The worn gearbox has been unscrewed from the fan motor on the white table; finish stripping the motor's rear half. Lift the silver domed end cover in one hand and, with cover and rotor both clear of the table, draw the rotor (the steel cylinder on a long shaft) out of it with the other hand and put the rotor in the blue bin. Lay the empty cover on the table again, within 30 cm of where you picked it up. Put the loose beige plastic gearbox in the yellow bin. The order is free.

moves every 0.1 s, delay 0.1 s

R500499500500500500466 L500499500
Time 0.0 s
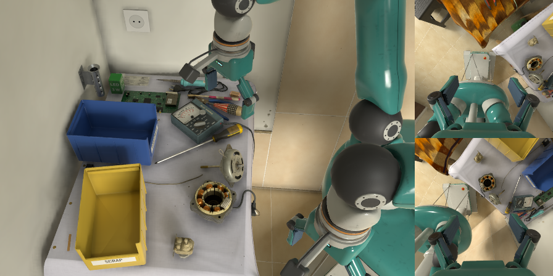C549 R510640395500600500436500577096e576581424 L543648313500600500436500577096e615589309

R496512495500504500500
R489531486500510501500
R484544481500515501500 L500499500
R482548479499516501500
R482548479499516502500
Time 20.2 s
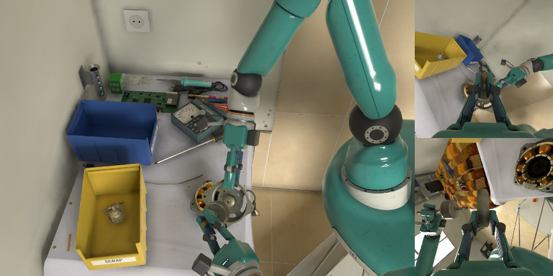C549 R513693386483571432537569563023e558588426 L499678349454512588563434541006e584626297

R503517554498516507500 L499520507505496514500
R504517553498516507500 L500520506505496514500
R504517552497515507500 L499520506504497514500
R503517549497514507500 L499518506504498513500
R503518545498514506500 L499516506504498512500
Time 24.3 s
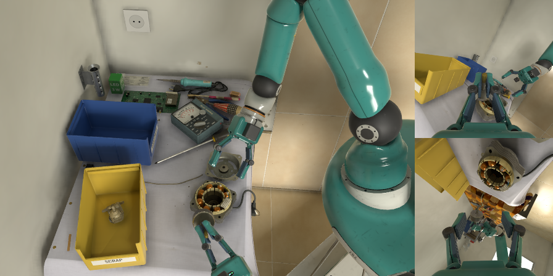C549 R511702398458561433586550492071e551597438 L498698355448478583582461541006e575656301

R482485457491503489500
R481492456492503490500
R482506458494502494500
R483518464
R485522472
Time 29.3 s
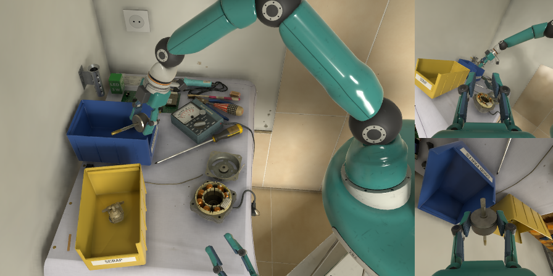C549 R453700440461591487562516423050e534608433 L507689340448478582582461542034e581644289

R481517527505513494500 L502495498
R483528522505512494500 L501496499
R485537515505511495500 L501497500
R487545508505510495500
R490546504504508496500 L501498500
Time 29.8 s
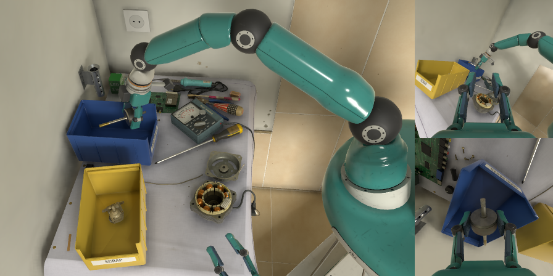C549 R442713454471596505545518412050e522627434 L507687340448478582582461542034e582643289

R492543502503506497500
R495534501501505498500
R498524499
R500514500
R501507500
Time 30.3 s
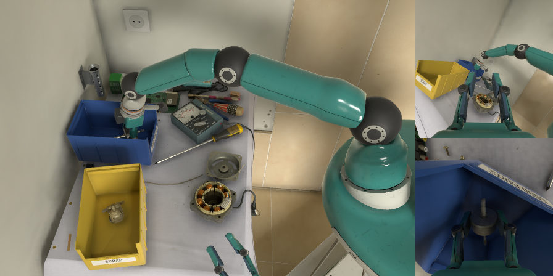C549 R438734456478597512536519409050e515648432 L507687339448478582582461541034e582643289

R501503500500500500521
R500501499
hold
hold
hold
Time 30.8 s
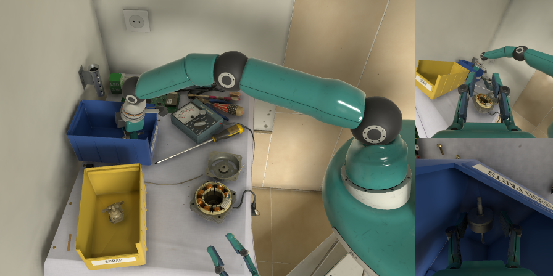C549 R438736456477597512536520409072e514650432 L507687339448478583582461541034e582643289

hold
hold
R501499501
hold
hold
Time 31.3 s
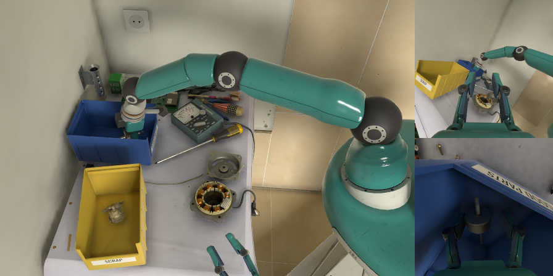C549 R438737456478597512536519409071e514650432 L507687339448478583582461541034e582643289

hold
R501480500
R503462499
R506454498
R509457497
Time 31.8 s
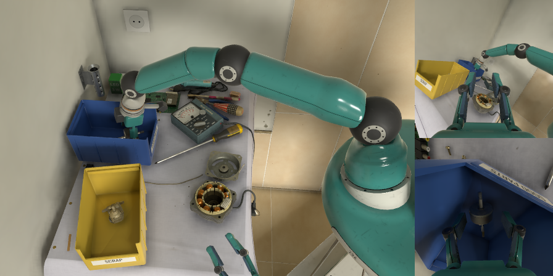C549 R438729456477597512536520409072e515643432 L507687340448478583582461541034e582643289

R510456496
R511454496
R511458497
R510465497
R507475498
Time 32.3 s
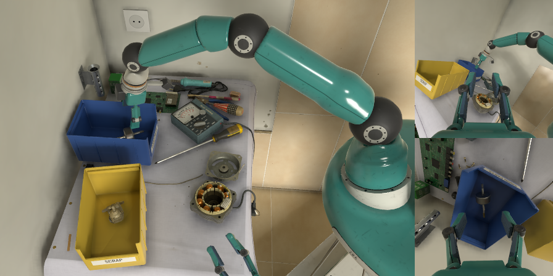C549 R444704454477597512536520409071e524621431 L507687339448478583582461541034e582643289

R504482499
R502491499
R501497500
hold
hold
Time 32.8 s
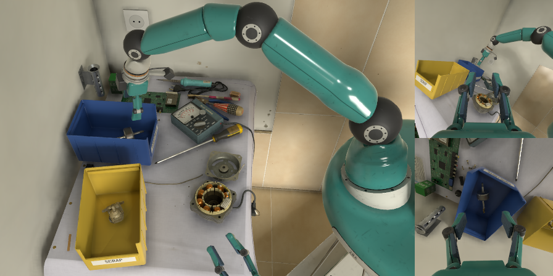C549 R446698453477597512536519409071e525618430 L507687339448478583582461541034e582643289

hold
hold
hold
hold
hold
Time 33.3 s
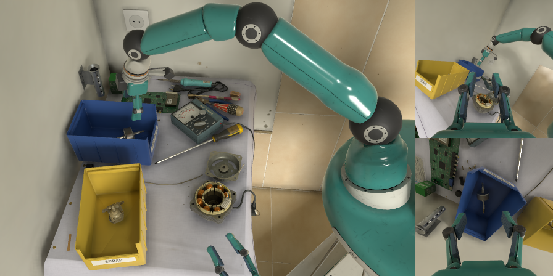C549 R446698453478597512536519409072e525619431 L507687339448478583582461541034e582643289

hold
hold
hold
hold
hold
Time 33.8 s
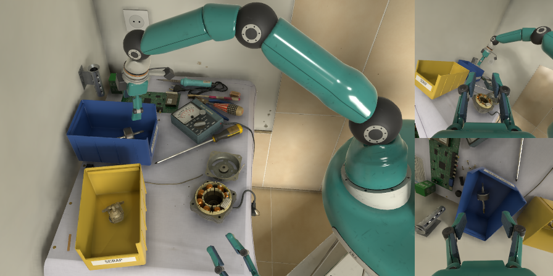C549 R446698453478597512536519409072e525619431 L507687339448478583582461541034e582643289

done
